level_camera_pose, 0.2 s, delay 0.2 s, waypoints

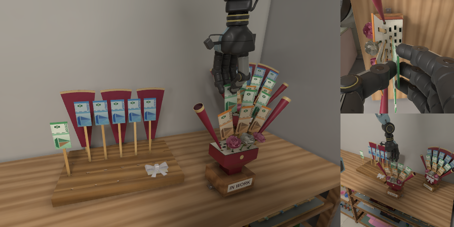R 200 109 591, 9 99 12, -33 -9 94, 0, tips 0 -11 175, 30 7 178, 0 9 178, -30 8 177. Base. Camera 490, 1 33 94, 100 -3 0
R550527398509599512467491594000t500500500i500500500m500500500r500500500 B500500500

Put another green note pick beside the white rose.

R551530398510599512468492594000t500512494i500496498m500489495r500496498
